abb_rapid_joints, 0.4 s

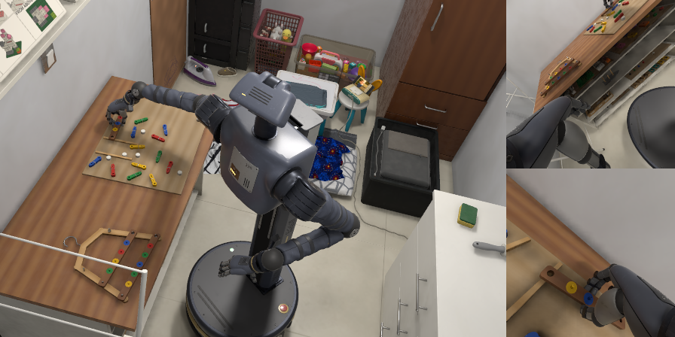R joints -36 40 59 64 67 -48 -22, 164 -786 25, 4 3 -100, 71 -71 1, 23, tips 15 27 125, 24 66 125, 6 66 126, -10 40 66, -22 39 59. L joints -45 10 -2 140 35 -71 -55, 199 137 35, 0 0 -100, -50 86 0, 96, tips 15 12 123, 21 -106 124, 4 -106 125, -13 -107 122, -28 -104 102. Torso joints 732. Base. Camera 870 747 1622, -49 -46 -74, -77 63 11
T_ROB_R: MoveAbsJ [-35.8,40.4,59.1,64.5,67.1,-47.7,-22.4], vmax, fine, tool0;
T_ROB_R: g_MoveTo 23.4;
T_ROB_R: Set_thumb [15.0,27.3,125.0];
T_ROB_R: Set_index [24.0,65.8,125.4];
T_ROB_R: Set_middle [6.5,65.5,125.6];
T_ROB_R: Set_ring [-10.0,40.0,65.9];
T_ROB_R: Set_little [-21.6,39.2,59.2];
T_ROB_L: MoveAbsJ [-45.4,10.1,-2.0,139.8,35.3,-71.0,-54.8], vmax, fine, tool0;
T_ROB_L: g_MoveTo 96.0;
T_ROB_L: Set_thumb [15.1,12.0,123.1];
T_ROB_L: Set_index [21.1,-105.7,124.2];
T_ROB_L: Set_middle [4.0,-106.2,125.3];
T_ROB_L: Set_ring [-12.5,-106.9,121.5];
T_ROB_L: Set_little [-28.1,-104.4,102.2];
Set_torso [731.6];
Set_base [0.0,0.0,0.0];

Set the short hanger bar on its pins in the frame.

T_ROB_R: MoveAbsJ [-36.6,40.5,59.7,65.6,66.9,-48.4,-21.4], vmax, fine, tool0;
T_ROB_R: g_MoveTo 7.0;
T_ROB_R: Set_thumb [16.0,43.6,120.2];
T_ROB_R: Set_index [23.1,60.3,123.5];
T_ROB_R: Set_middle [6.5,59.2,123.2];
T_ROB_R: Set_ring [-10.0,40.0,62.8];
T_ROB_R: Set_little [-20.6,39.3,56.2];
Set_base [-0.3,0.0,0.0];
